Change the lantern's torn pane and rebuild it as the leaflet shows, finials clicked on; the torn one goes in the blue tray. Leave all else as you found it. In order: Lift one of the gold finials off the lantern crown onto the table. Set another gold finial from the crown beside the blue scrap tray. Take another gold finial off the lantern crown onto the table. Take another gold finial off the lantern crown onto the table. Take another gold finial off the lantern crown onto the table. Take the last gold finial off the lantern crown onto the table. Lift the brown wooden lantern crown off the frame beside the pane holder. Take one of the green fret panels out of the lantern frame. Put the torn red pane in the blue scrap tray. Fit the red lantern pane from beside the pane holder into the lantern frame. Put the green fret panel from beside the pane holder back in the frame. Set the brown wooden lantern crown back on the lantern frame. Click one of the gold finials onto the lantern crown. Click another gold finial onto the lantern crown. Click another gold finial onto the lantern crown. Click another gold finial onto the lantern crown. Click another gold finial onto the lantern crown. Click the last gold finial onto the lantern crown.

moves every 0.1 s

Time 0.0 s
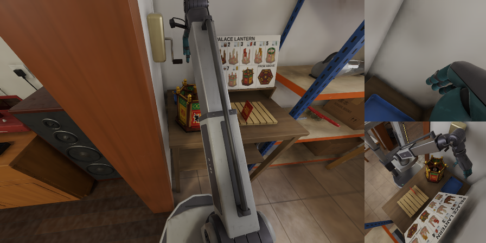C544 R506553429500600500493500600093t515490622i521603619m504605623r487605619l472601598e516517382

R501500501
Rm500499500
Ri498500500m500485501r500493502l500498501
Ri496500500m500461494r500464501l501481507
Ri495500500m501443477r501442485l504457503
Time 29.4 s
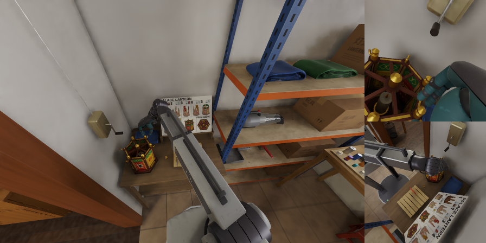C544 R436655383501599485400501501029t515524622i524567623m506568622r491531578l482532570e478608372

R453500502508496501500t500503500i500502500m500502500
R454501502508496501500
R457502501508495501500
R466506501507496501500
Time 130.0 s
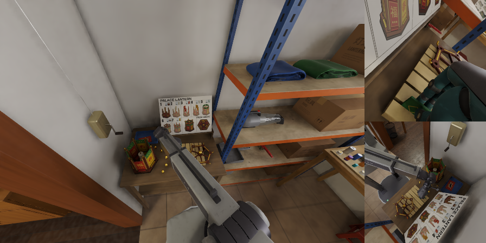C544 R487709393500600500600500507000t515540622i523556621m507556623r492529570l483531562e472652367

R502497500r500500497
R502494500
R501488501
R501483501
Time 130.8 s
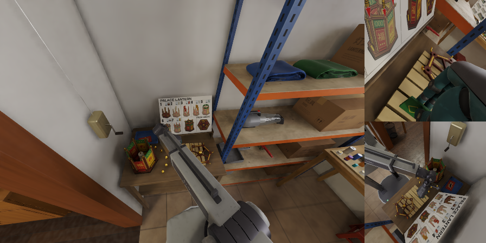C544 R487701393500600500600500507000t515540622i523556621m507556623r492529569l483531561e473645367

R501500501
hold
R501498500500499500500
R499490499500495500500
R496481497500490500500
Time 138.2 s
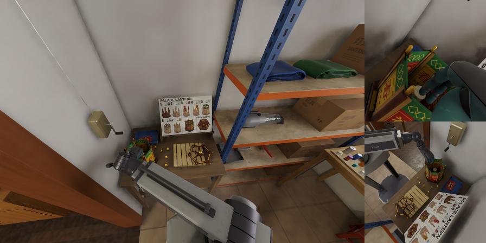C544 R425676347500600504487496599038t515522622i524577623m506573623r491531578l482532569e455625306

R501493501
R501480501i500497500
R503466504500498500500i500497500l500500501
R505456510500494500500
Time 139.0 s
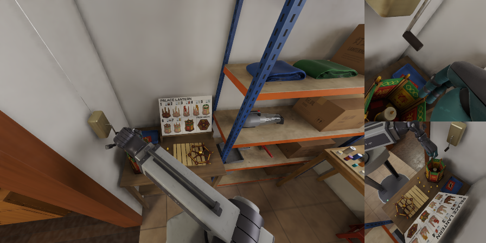C544 R430645357500600503470497595036t515522622i524573623m506573623r491531578l482532570e461602315

R516454527500490500500
R521458528500490500500
R529462528500489500500
R536468526500489500500
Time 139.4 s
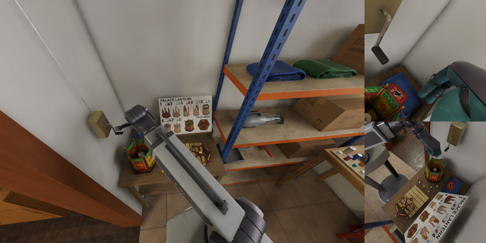C544 R439627368499600503455497589036t515522622i524573623m506573623r491531578l482532570e470587326

R542475525500490500500
R546481524500490500500
R549486523500490500500
R551490521500490499500
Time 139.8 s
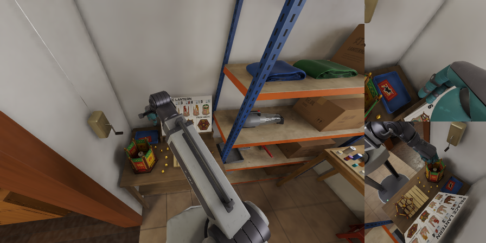C544 R459619378499600503442497581036t515522622i524573623m506573623r491531578l482532570e488580335

R552494519500490499500
R552497518500490500500
R553501517500490500500
R553505516499490499500
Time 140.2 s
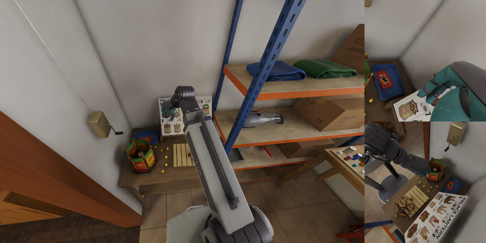C544 R481619385498600503430497572036t515522622i524573623m506573623r491531578l482532570e508579344

R552510514499490499500
R552516513500490499500
R550522510500490499500
R546528507499490499500
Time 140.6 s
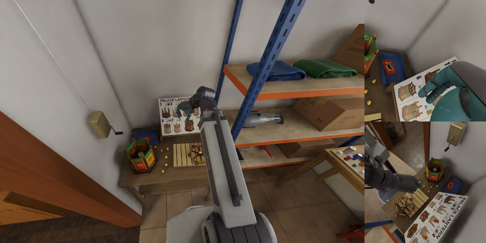C544 R500625389498600502421497562036t515522622i524573623m506573623r491531578l482532570e528584350

R541534504499490499500
R537540502500490499500
R532543499500490499500
R528546497499490499500
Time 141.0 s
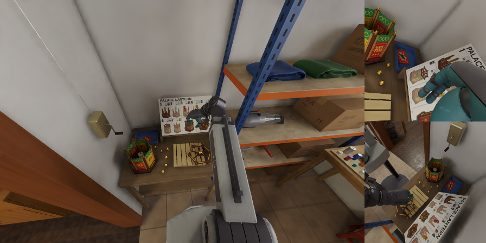C544 R515642389498600502413498549036t515522622i524573623m506573623r491531578l482532570e542597354

R523548495499490499500
R518550493500490499500
R516550492500490499500
R515551492500490499500
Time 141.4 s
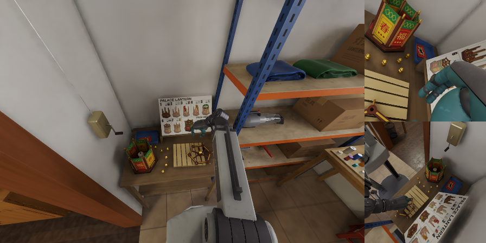C544 R525666385499600501406499533036t515522622i524573623m506573623r491531578l482532570e549614355

R515551492499490499500
R515551492499490499500
R515550492500490499500
R514550492500490499500
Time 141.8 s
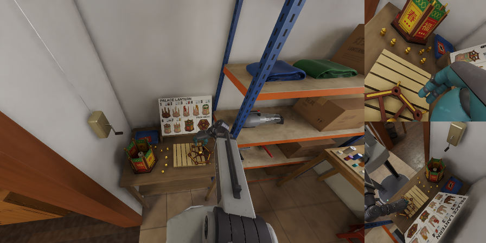C544 R531688381499600501402499519036t515522622i524573623m506573623r491531578l482532570e554632355

R511544494500491499500
R507536497499493499500
R503522499499495500500
R501510500
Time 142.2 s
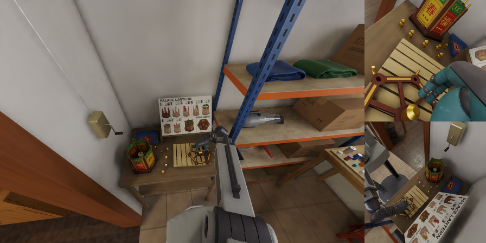C544 R533701380500600500400500510036t515522622i524573623m506573623r491531578l482532570e557644357

hold
hold
R500509501500500499500t500502500i500499500m500498500
R500519501t500506500i500495500m500494500
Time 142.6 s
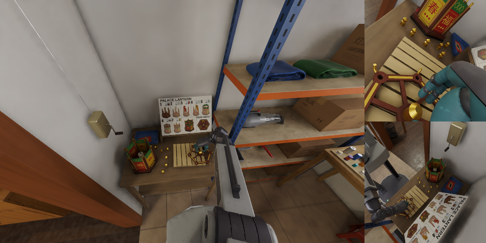C544 R533702380500600500400500509035t515522622i524573623m506573623r491531578l482532570e557646358

R500519501t500509500i500492500m500491500
R500512501t500510500i500490500m500494500
R500506501t500505500i500495500m500494500
Ri500495500m500495500
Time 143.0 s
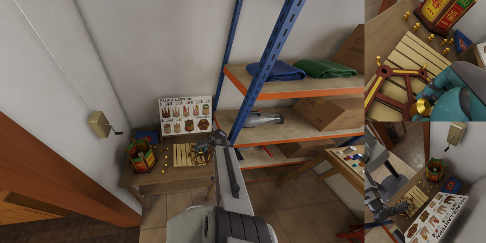C544 R533708380500600500400500509018t515531623i524564623m506564623r491531578l482532570e557650358

Rt501507497i499497499m500496498
Rt502515494i498493498m500494497r500499496l501499497
Rt502519492i498491498m500493496
Ri498490497r500499496l502499496
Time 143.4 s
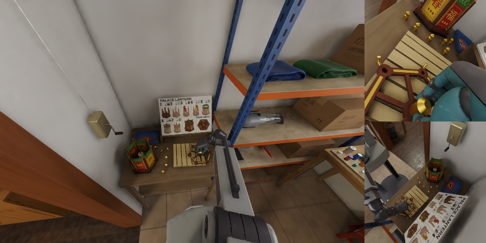C544 R533708380500600500400500509014t515533621i524564623m506561622r492530575l483531567e557650358

Rt502512496i499492498m500496498r500499496l502500496
Rr500499496l502500496
R500498501r500499496l501499496
R500495501r500499496l500499496
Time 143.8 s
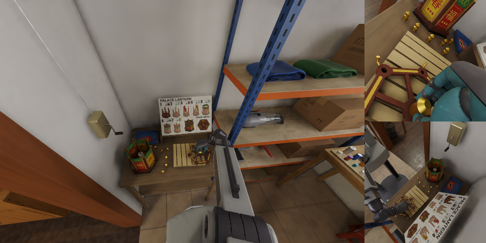C544 R533708380500600500400500509014t515533621i524563623m506561622r492529572l484530562e557650358

R500491500
R501487500r500499496l500500498
R501483501r500499496l500501498
R500482501t502514495i498492498m500495498r500499496
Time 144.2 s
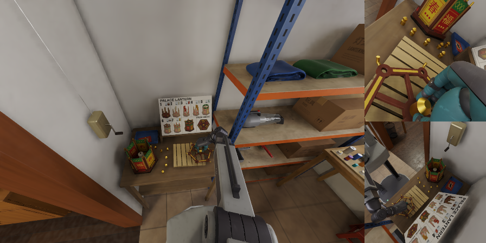C544 R533702380500600500400500509014t515533621i524563623m506561622r492528567l483530558e557646358

R500488501t502516494i498490498m500494498r500500496l500501499
Rt503518492i498489497m499493497
hold
Rt503518493r500501498l501500500
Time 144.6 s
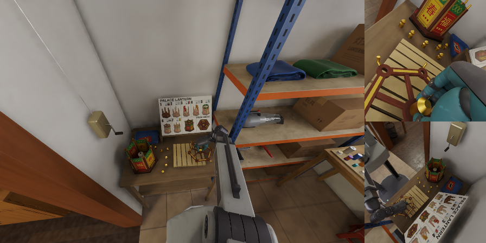C544 R533700380500600500400500509013t515533621i524564623m505560622r492528565l483531557e556643358

R499498500
R494488501
R487477501
R474469502
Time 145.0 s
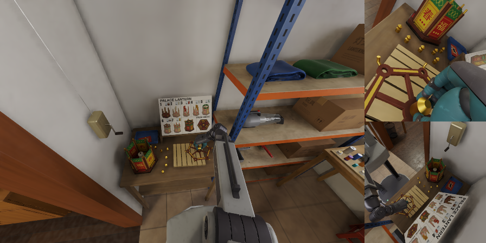C544 R529693380501600500400501509013t515533621i524564623m505560621r492529565l484531556e554639357

R462465502500501500500
R456464503
R455465503t502517493m501495498r500500498
R455466503
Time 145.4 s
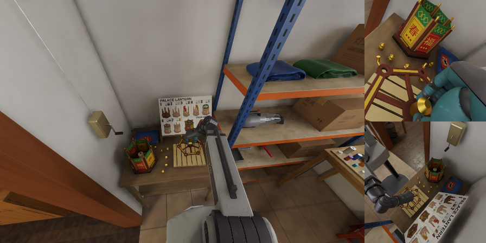C544 R510678381502600500401502510013t515533621i524564623m506560622r492529565l484531556e540627357

R454466503
R454467503
R453468503
R452470502
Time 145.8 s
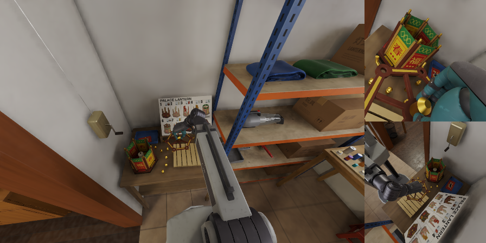C544 R490664382502600500401502510013t515533621i524563623m506560622r492528564l484531556e524616358

R451472502
R450476501
R448480499
R447489495
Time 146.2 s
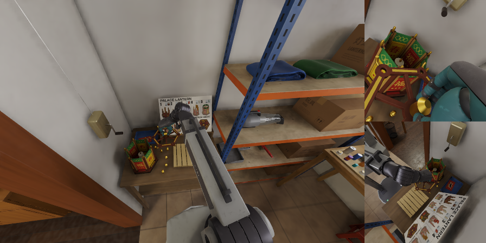C544 R468654381502600500401502510013t515533621i524563623m506560622r492528564l484531556e506607359

R446496490
R447500486
R448500482
R448501480500501501500
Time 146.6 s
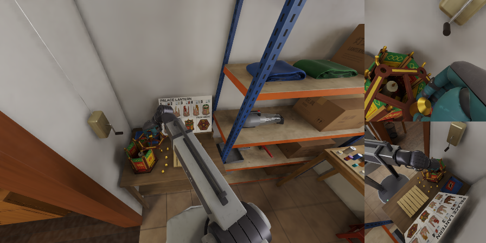C544 R445654375502600500401502510013t515533621i524563623m506560622r492528564l484531556e487606355

R450501478
R455504480
R462508483
R478515491
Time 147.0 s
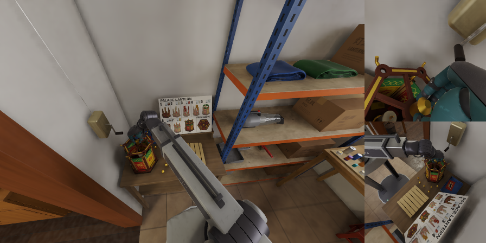C544 R427657367502600500401502511013t515533621i524563623m506560622r492528564l484531556e471607348

R493519497
R501514500
R502505501
hold
hold
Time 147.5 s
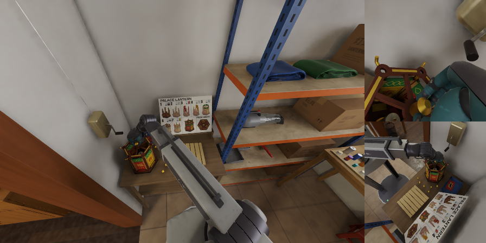C544 R426661366501600500401501511013t515533621i524563623m506560622r492528564l484531556e469612347

R501502502501502501500
R501504502502503502500
R501506501
R500507501
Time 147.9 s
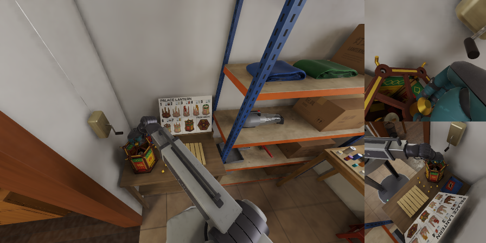C544 R426662367500600502401499513013t515533621i524563623m506560622r492528564l484531556e470614346

R500509501
R501509501i498488497m499496499
R502508501
R501506501
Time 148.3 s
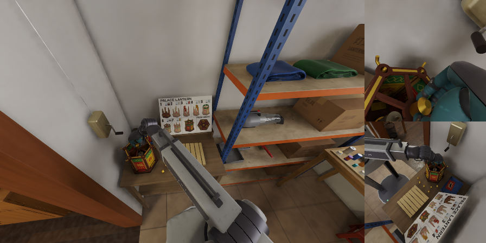C544 R426666366499600502401499513014t514534621i524564623m506561622r492528564l484531556e470617346

R501504501
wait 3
Rt501508497i499494498m500498499r500500499
Rt500499500i500499500m500499500r500500501l501500500
R501499501i500501500m500501500r499500500l499500500
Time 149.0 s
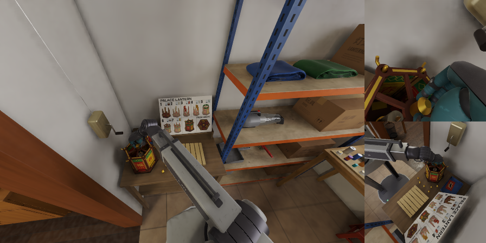C544 R426668367499600502401499513016t514532621i524565623m505561622r493528565l484531556e470618346

Rr500500499l499500500
R501499501t500499500i500501500m500501500r500500499l500500501
R501498501m500502500l501500500
R501497501t500495500i500505500m500506500r500500501l501500501
R501494501r499501505l500499505
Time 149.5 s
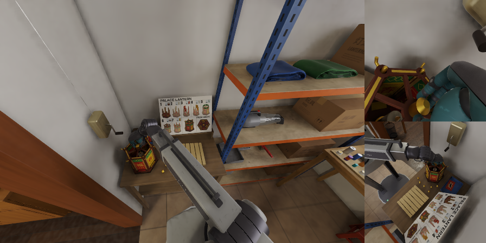C544 R426667367499600502401499513020t514530621i524567623m505564622r492528565l483531556e470617346

R501483501501500501500i499503500r499501505l499500510
R504473503502499502500t501498501i499500500m501502501l499500507
R518475514505496504500i500499500r500502505
R534484528508493507500m501501500r500502505l500502507
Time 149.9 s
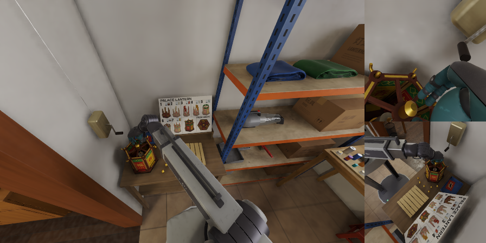C544 R427659367497600504401497512028t515526622i523570623m506569623r492529571l482530564e473611347

R543492536509492508500i500499500
R545498538509492508500r499501503
R545500538509493507500r500500502
R545500539509493506500
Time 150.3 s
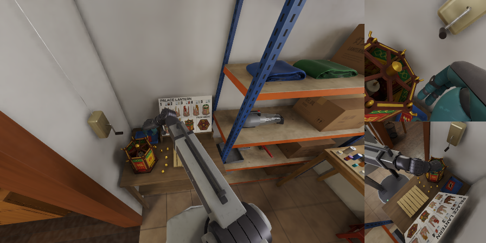C544 R446656384483597518401483498028t515526622i524569623m506569623r491532577l482532570e493612357

R544501538508493504500r500500501
R544501538508493503500
R544500538507492502500
R543501536506492501500
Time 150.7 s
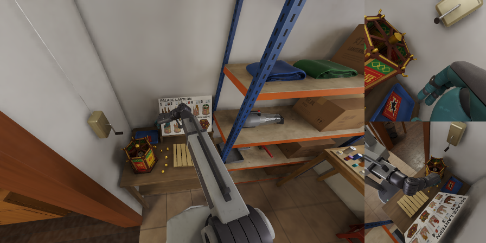C544 R462656398476593526403479486028t515526622i524569623m506569623r491532578l482532570e510615371

R533507521504493500500
R522515503503493499500
R508523480502493498500
R498530463502493497500
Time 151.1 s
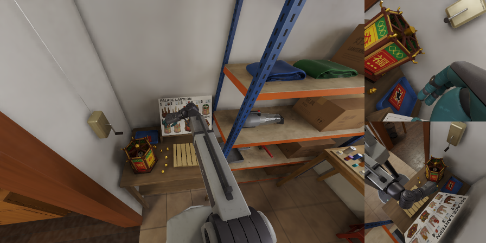C544 R474662402472592529406480473028t515526622i524569623m506569623r491532578l482532570e517620375

R493532455500493495500
R492533454498493494500
R492533455497493494500
R492532456496492493500
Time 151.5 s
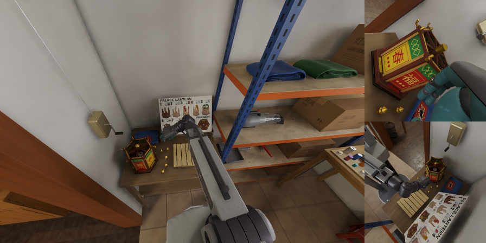C544 R470676383477594525408487463028t515526622i524569623m506569623r491532578l482532570e513629360

R492531457495492492500
R492532457494492492500
R492533457493492491500
R492533457492492491500
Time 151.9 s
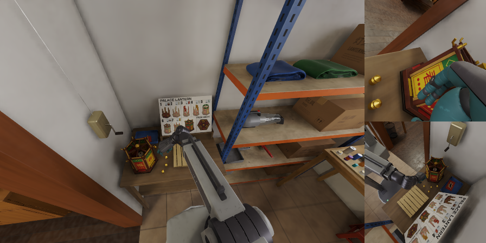C544 R467690363486598516412495453028t515526622i524569623m506569623r491532578l482532570e506637349

R492532459491493491500
R493532461491493491500
R495529473492494493500
R497525486494495495500
